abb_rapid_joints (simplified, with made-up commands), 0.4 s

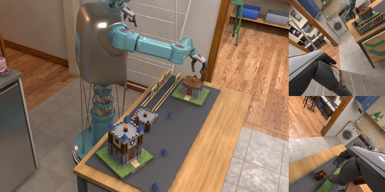R joints 87 30 -94 88 45 -79 90, 596 -180 125, 0 0 -100, 91 -42 0, 31, tips 15 24 124, 24 70 126, 7 70 125. L joints -26 51 61 141 85 -91 -3, 288 392 234, 0 0 -100, -92 39 0, 64, tips 15 8 124, 15 -100 126, 6 -43 74. Torso joints 336. Base. Camera -339 -1626 1059, 30 76 -57, 94 -32 7
T_ROB_R: MoveAbsJ [86.6,30.4,-94.2,88.0,44.6,-79.0,90.2], v10, fine, tool0;
T_ROB_R: g_MoveTo 31.5;
T_ROB_R: Set_thumb [15.1,23.5,124.3];
T_ROB_R: Set_index [23.5,69.9,125.7];
T_ROB_R: Set_middle [6.5,70.1,124.9];
T_ROB_L: MoveAbsJ [-26.3,50.8,60.6,140.8,85.5,-90.7,-3.5], v10, fine, tool0;
T_ROB_L: g_MoveTo 64.2;
T_ROB_L: Set_thumb [14.6,7.8,124.3];
T_ROB_L: Set_index [14.8,-99.5,125.6];
T_ROB_L: Set_middle [6.0,-43.4,74.3];
Set_torso [335.7];
Set_base [0.0,0.0,0.0];

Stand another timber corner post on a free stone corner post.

T_ROB_R: MoveAbsJ [85.6,29.3,-95.6,87.1,43.1,-76.1,90.1], v50, fine, tool0;
T_ROB_R: g_MoveTo 32.0;
T_ROB_R: Set_thumb [15.2,23.6,124.3];
T_ROB_R: Set_middle [6.5,69.5,124.8];
T_ROB_L: MoveAbsJ [-26.4,50.7,60.5,140.8,85.4,-90.6,-3.5], v10, fine, tool0;
T_ROB_L: g_MoveTo 64.1;
T_ROB_L: Set_thumb [14.7,6.9,124.3];
T_ROB_L: Set_index [14.7,-101.1,125.5];
T_ROB_L: Set_middle [6.0,-43.4,74.5];
